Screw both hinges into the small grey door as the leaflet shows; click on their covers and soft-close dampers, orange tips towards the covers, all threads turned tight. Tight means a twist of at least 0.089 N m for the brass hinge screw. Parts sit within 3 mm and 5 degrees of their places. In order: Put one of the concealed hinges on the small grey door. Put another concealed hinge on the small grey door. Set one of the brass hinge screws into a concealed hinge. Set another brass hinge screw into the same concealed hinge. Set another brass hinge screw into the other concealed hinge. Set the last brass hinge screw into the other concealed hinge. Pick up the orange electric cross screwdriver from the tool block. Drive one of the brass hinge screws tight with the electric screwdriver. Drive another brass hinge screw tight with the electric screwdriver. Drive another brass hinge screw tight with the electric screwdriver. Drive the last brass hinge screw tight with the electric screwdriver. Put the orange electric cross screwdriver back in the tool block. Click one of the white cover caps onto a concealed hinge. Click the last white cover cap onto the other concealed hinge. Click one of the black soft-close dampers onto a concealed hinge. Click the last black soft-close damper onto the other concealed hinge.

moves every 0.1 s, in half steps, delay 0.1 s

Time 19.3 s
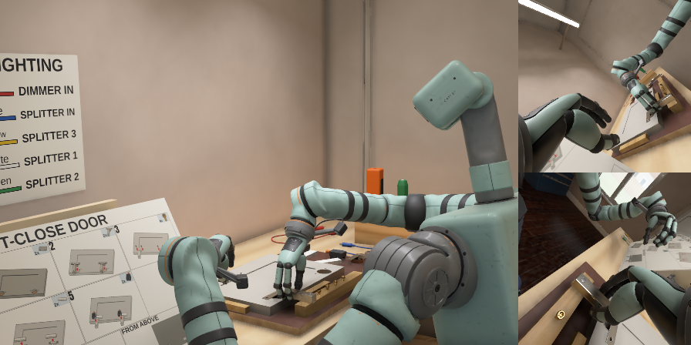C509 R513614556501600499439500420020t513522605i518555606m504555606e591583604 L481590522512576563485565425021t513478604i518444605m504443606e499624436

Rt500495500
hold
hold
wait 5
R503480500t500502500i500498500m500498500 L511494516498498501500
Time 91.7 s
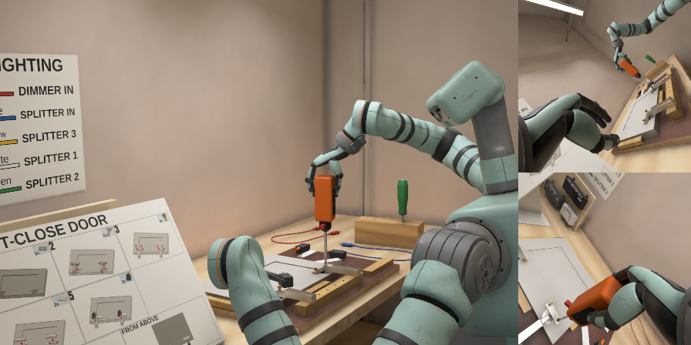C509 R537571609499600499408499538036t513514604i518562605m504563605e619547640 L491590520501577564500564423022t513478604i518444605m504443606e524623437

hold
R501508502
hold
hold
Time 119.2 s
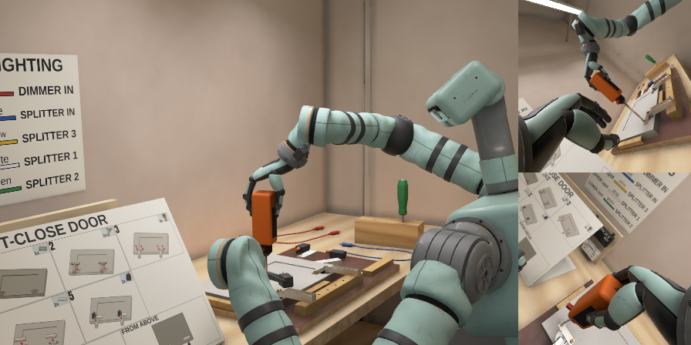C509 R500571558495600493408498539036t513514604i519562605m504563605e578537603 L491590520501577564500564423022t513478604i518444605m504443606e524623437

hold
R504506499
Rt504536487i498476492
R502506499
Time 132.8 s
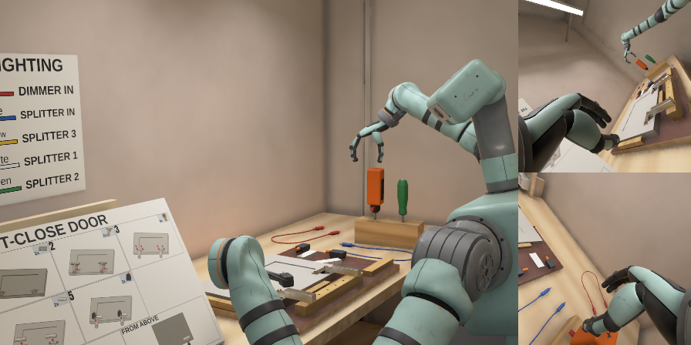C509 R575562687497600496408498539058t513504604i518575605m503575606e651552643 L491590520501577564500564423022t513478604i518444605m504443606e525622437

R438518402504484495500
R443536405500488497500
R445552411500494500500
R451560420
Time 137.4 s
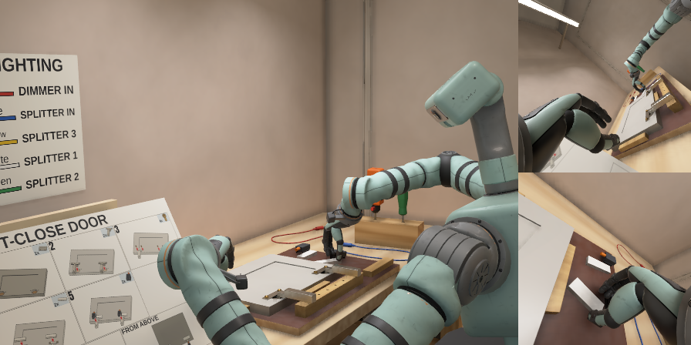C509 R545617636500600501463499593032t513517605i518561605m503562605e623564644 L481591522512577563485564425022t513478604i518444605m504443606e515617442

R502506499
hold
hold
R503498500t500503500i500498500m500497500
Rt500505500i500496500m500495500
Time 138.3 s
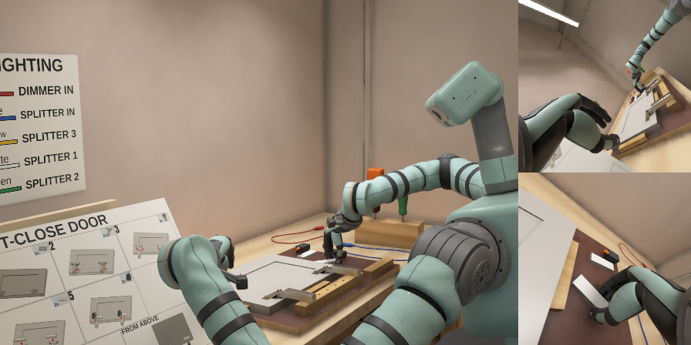C509 R545619636500600501462499593021t513522605i517556605m503555605e623565645 L481590521512577563485564425022t513478604i518444605m504443606e515617442

Rt500500499i500496500m500497500
Rt500503499i500499500m500499499
Rt500508498i500497499m500498499
Rt501514497i500495498m500497499
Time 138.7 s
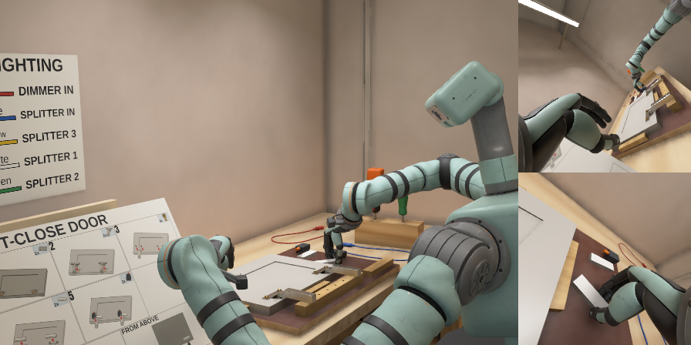C509 R545619636500600501462499593020t513522604i518554605m503553605e623565645 L481591522512577563485564425022t513478604i518444605m504443606e515617442

Rt501516496i500493498m500495499
Rt501514496i500492498m501495498
hold
Rm500494497
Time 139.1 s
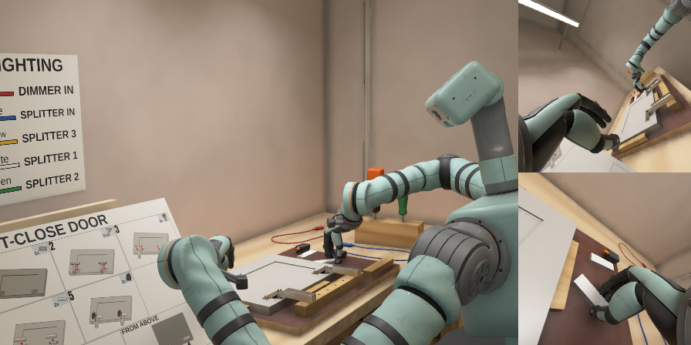C509 R545619636500600501462499593017t513524604i518554605m504554605e623565645 L481590522512577563485564425022t513478604i518444605m504443606e515617442

hold
R502494499
R502482499
R502464499
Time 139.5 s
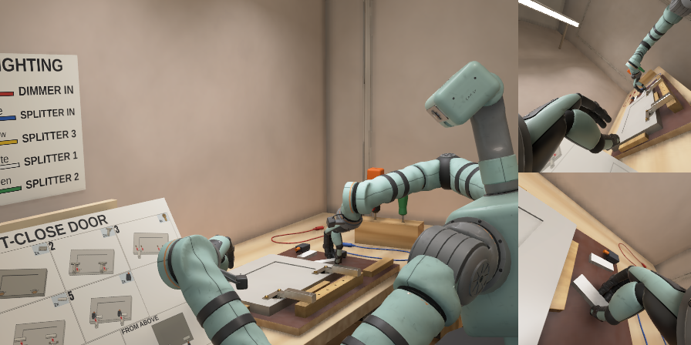C509 R545618636500600501462499593017t513524604i518554605m503553605e623564644 L481591522512577563485564425022t513478604i518444605m504443606e515617442

R502446496500498500500
R499434488500494500500
R490442461499478498500
R479460432499462498500
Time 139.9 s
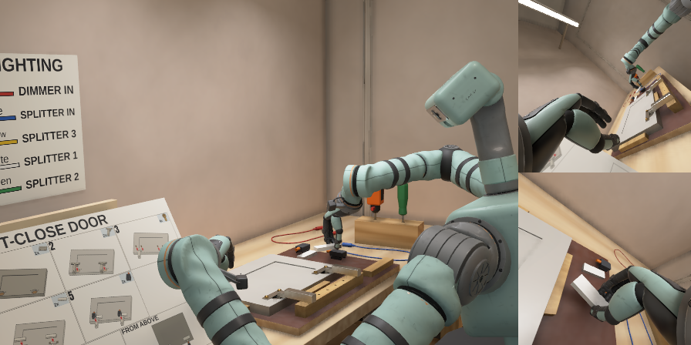C509 R544606631500600500455500589017t513524604i518554605m503553605e622558644 L481590522512577563485564425022t513478604i518444605m504443606e515617442

R475478420500454500500
R475494420500454500500
R478502427498458501500
R482506439498464501500
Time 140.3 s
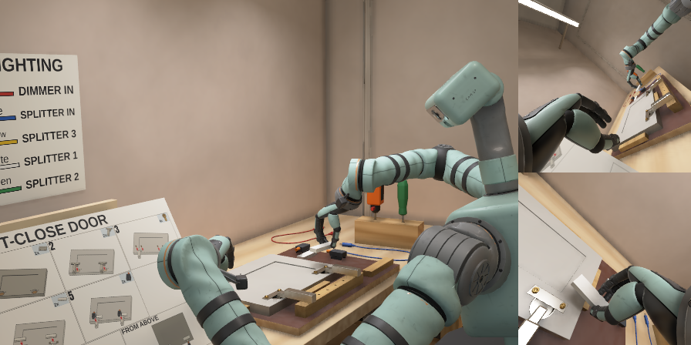C509 R539604616500600501431500572017t513524604i518554605m503553605e618559643 L481591521512577563485564425022t513478604i518444605m504443606e515617442

R489516456497474500500
R495526472497484500500
R498526487
R500522497500498500500
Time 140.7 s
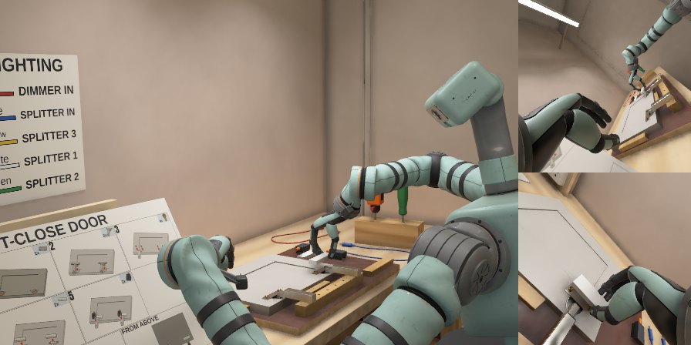C509 R536609608501600500419501559017t513524604i518554605m503553605e614563642 L481591521512577563485564425022t513478604i518444605m504443606e515617442

R503512500
hold
hold
hold
R503498500499492506500
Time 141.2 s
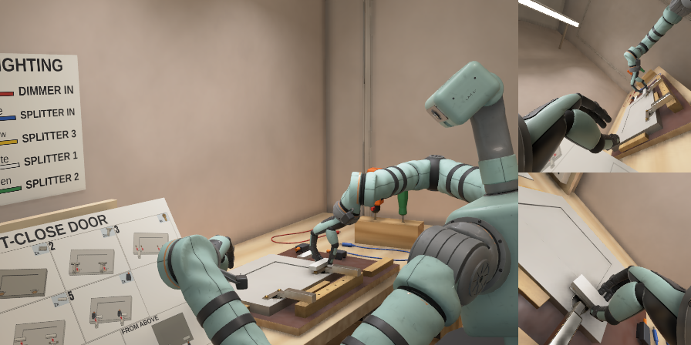C509 R536611607501600500419501559017t513524604i518554605m503553605e613565642 L481590521512577563485564425022t513478604i518444605m504443606e515617442

R503500498496486508500
R503502498496490505500
R504504499
R503508500
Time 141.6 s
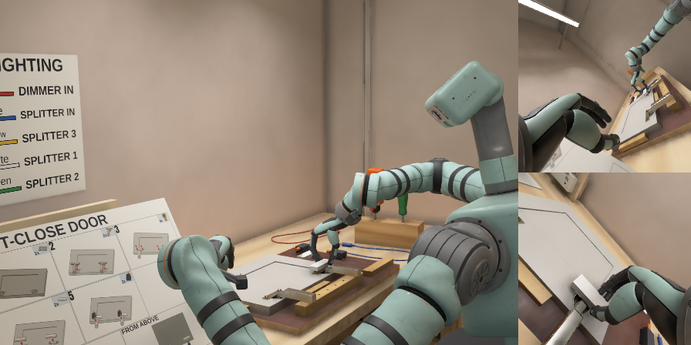C509 R536612607497600498415499553017t513524604i518554605m503553605e616568643 L481590522512577563485564425022t513478604i518444605m504443606e515617442

R502508499
R502504499i499491497m501495498
R503502500
hold
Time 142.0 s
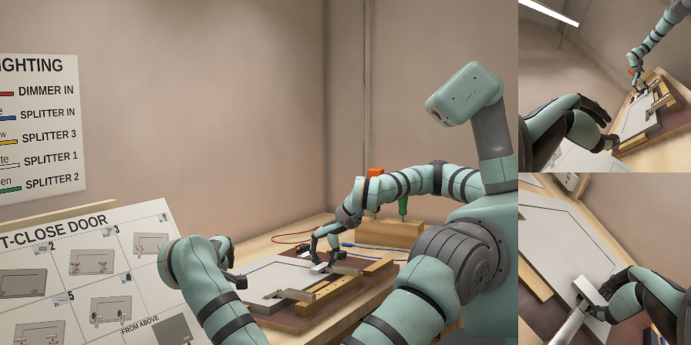C509 R536614607497600498415499553017t513524604i518554605m503553605e616569643 L481591522512577563485564425022t513478604i518444605m504443606e515617442

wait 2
Rt500507499i500496499m500497500
Rt500501500i501500500m500499500
Rt500499500i500501500m500501500
Rt500499500i500502500m500502500
Rt500498500i499502500m500503500
Rt500497500i500503500m500503500
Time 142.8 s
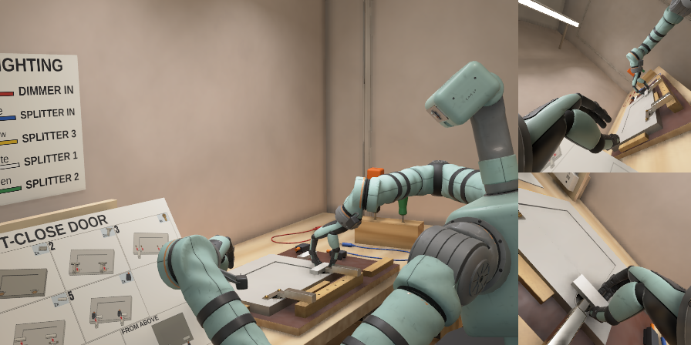C509 R536614607497600498415499553021t513522605i518556605m503555605e616569643 L481591522512577563485564425022t513478604i518444605m504443606e515617442

Rt500495500i500505500m500506500
hold
hold
hold
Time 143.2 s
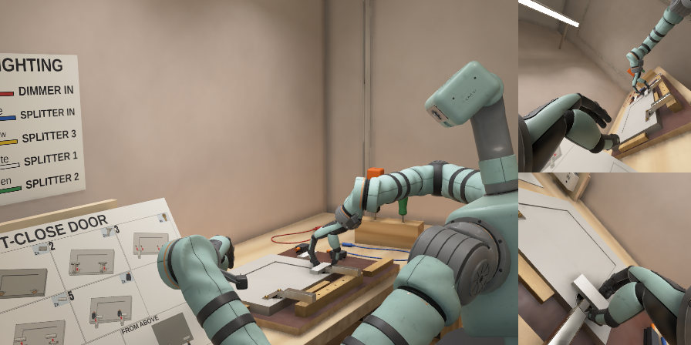C509 R536614607497600498415499553032t513517605i518561605m503562606e616569643 L481591522512577563485564425022t513478604i518444605m504443606e515617442

hold
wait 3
R502488499
R499478498
R486480498
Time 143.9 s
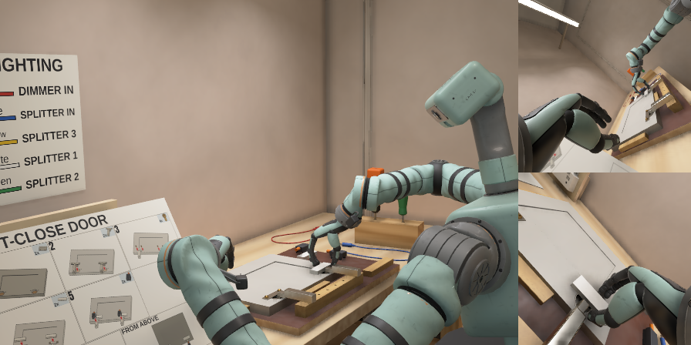C509 R536613607497600498415499553032t513517605i518561605m503562606e616569643 L481591522512577563485564425022t513478604i518444605m504443606e515617442

R476488497
R473496497
R478500496
R488504496
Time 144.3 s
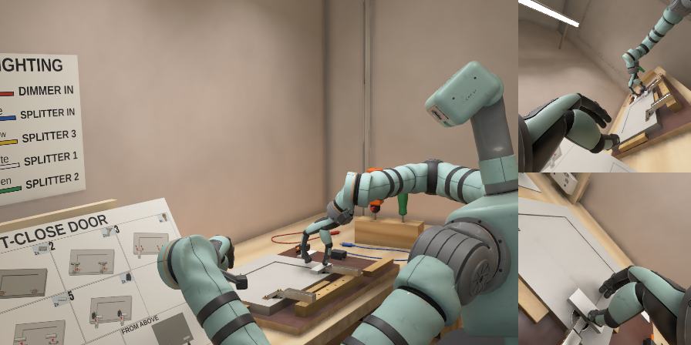C509 R530611606498600498415499553032t513517605i518561605m503562606e610568641 L481591522512577563485564425022t513478604i518444605m504443606e515617442

R496508501
R500512500
R501514502
R501514502t501501500
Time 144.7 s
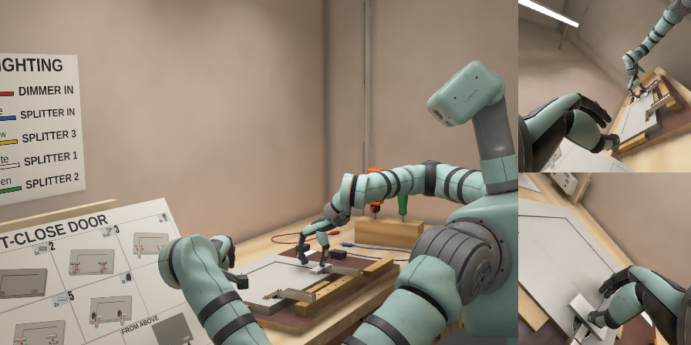C509 R529612606497600498415499553033t511516604i518561605m503562606e610569641 L482590521512577563485564425022t513478604i518444605m504443606e515617442

Rt502502500
hold
hold
R501496502t503499500i500504500m500503500
R502478506501498502500t503493500i500509500m500509500
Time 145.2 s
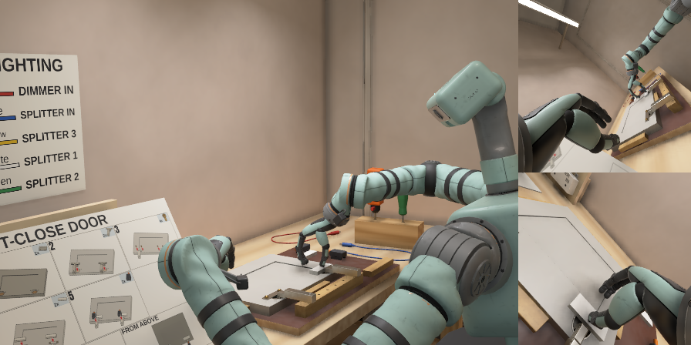C509 R529612606498600497415500553033t511516604i518561605m503562606e609569641 L481591521512577563485564425022t513478604i518444605m504443606e515617442

R502460520502482503500t502486500i500514500m500514500
R505454535501464502500t500482500i500517500m500517500
R509468555501446502500t499484500i500514500m500516499
R507484569501434502500t499489500i500509500
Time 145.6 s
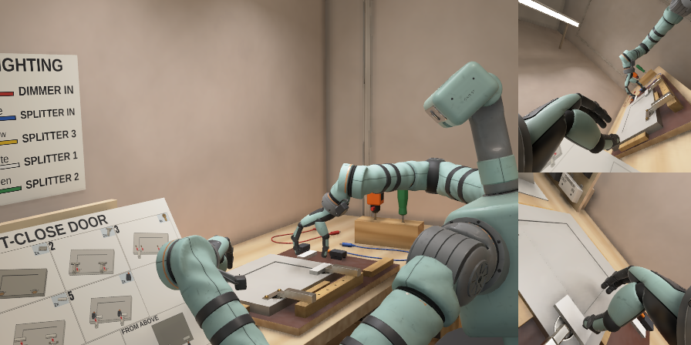C509 R529605612498600498407499536065t514501605i518578606m503578606e618568644 L481590521512577563485564425022t513478604i518444605m504443606e515617442

R503494578503428500500i500505500
R502498579503426500500m500502500
R503498578503426500500
R504498575503428500500
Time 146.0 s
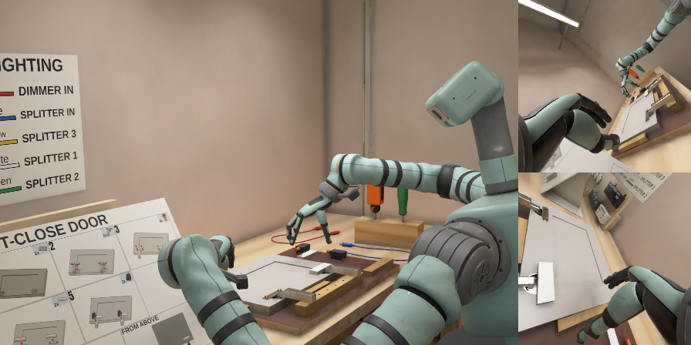C509 R529604629499600498402499482080t513493604i518586605m503586605e623574645 L481590522512577563485564425022t513478604i518444605m504443606e515617442

R504498568503432500500
R504498561503438500500
R503500554504446499500
R502506545504454499500
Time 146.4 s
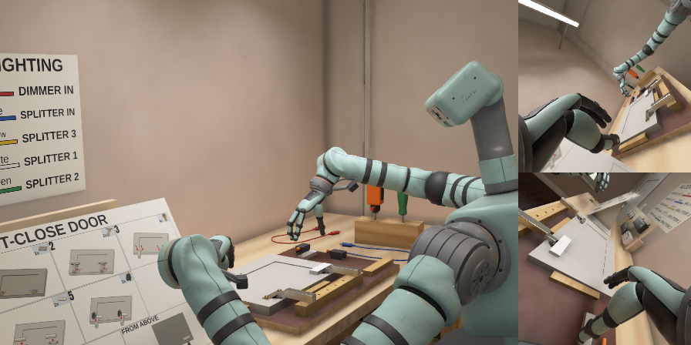C509 R530604644499600499422499437080t513493604i518586605m503586605e614576642 L481590522512577563485564425022t513478604i518444605m504443606e515617442

R502514535504464499500
R504520527504472499500
R503522515504484499500
R502520503
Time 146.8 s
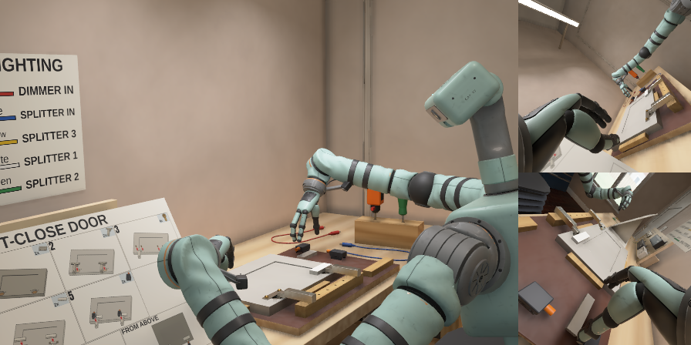C509 R530608652499600500441499420080t513493604i518586605m503586605e605576638 L481590522512577563485564425022t513478604i518444605m504443606e515617442

R504510499
R503502498500500500500
hold
hold
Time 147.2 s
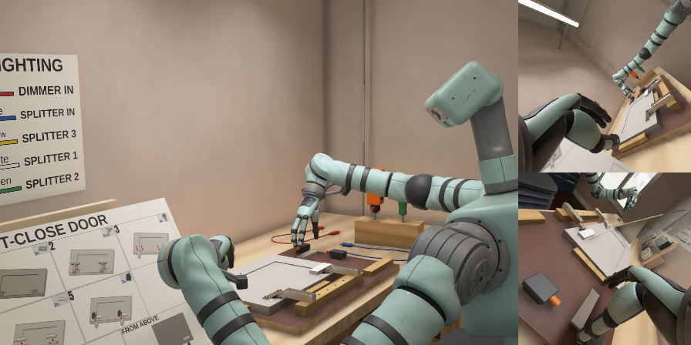C509 R530610652500600500441500419080t513493604i518586605m503586605e605577638 L481590522512577563485564425022t513478604i518444605m504443606e515617442

R503512498
R505526497
R505530497
R504528499
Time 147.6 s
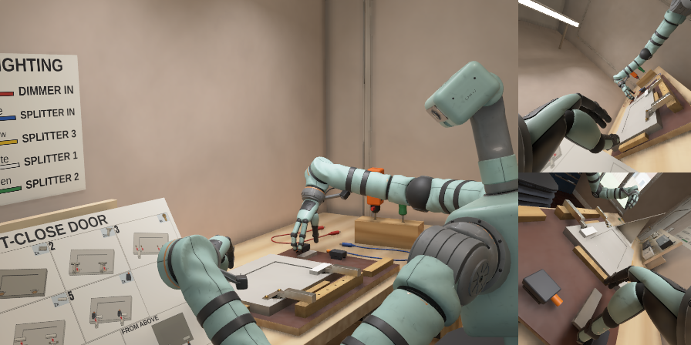C509 R530615651500600500441500419080t513493604i518586605m503586605e605580638 L481590522512577563485564425022t513478604i518444605m504443606e515617442

R503520498
R503514498
hold
hold
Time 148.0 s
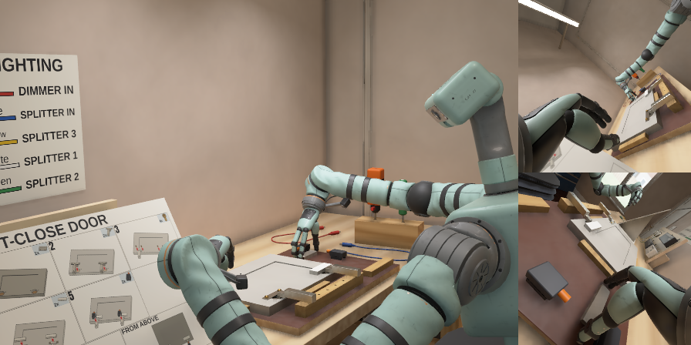C509 R530619651500600500441500419080t513493604i518586605m503586605e606582638 L481590522512577563485564425022t513478604i518444605m504443606e515617442

hold
Rt500505500i500497500m500495500
hold
Rt500505500i500497500m500495500
Rt500504500i500496500m500495501
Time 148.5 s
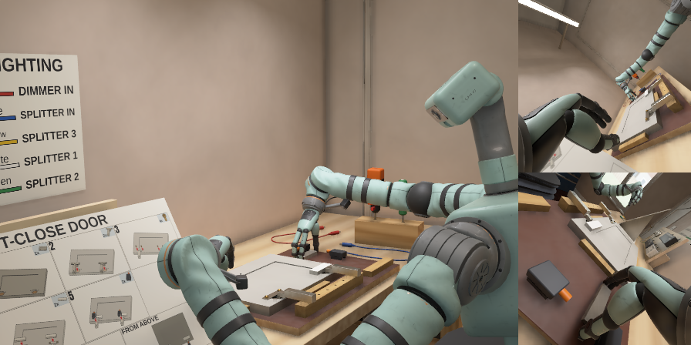C509 R530619651500600500441500419073t513497605i518583606m503582605e606582638 L481590522512577563485564425022t513478604i518444605m504443606e515617442

Rt500505500m500495500
Ri500497500m500495500
Rt500499500i500499500m500501500
Rt500505501i500498500m500499500
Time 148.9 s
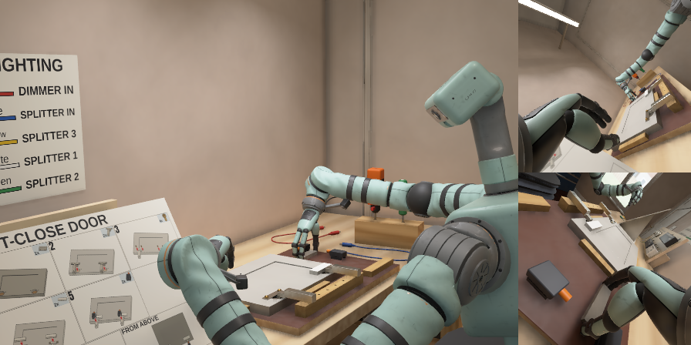C509 R530619651500600500441500419066t513500604i517579606m503578605e606582638 L481590522512577563485564425022t513478604i518444605m504443606e515617442

Rt500512501i500495501m500497500
Rt500516501i500493501m500495500
Rt500514500i500492501
Rm500494500
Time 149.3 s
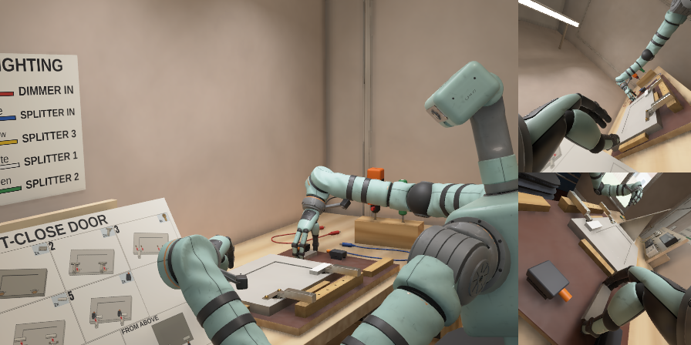C509 R530619651500600500441500419065t513502605i518579606m503579605e606582638 L481590522512577563485564425022t513478604i518444605m504443606e515617442

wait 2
R503480498
R503458498
R501438492
R498428480
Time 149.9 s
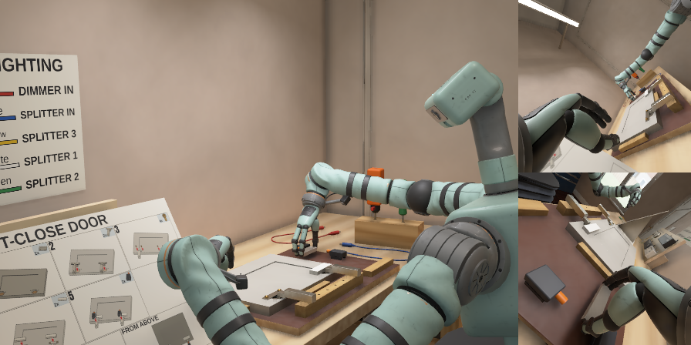C509 R530614651500600500441500419065t513502605i518579606m503579605e605578639 L481590522512577563485564425022t513478604i518444605m504443606e515617442

R487444443500502500500
R475470405
R471488389
R470494384
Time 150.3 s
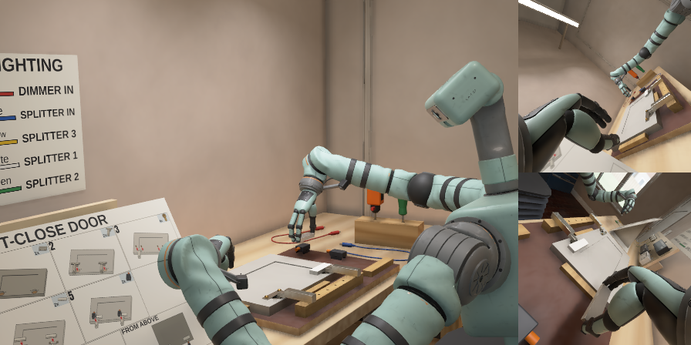C509 R526604639500600501440501420065t513502605i518579606m503579605e606576639 L481590522512577563485564425022t513478604i518444605m504443606e515617442

R469498383
R468498381
R470498380
R468498381e454498469
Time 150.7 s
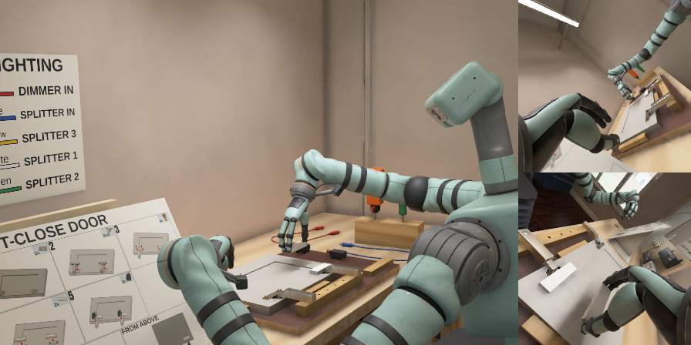C509 R518604610500600501440501420065t513502605i518579606m503579605e599578635 L481591522512577563485564425022t513478604i518444605m504443606e515617442

R469498383e449494465
R470498384
R472498390
R474496401498500501500
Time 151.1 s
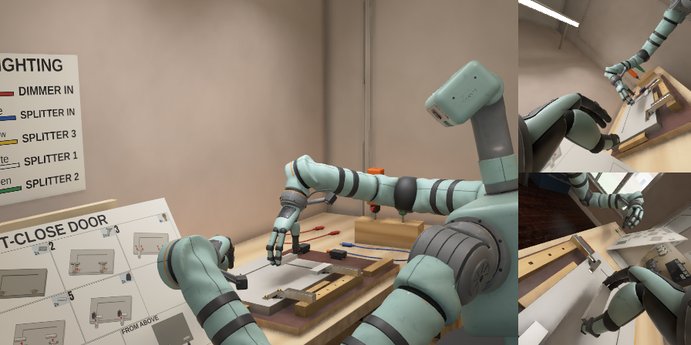C509 R510604585500600501440501420065t513502605i518579606m503579605e588576627 L481591521512577563485564425022t513478604i518444605m504443606e515617442

R478498413
R482502425
R487514446
R492524464
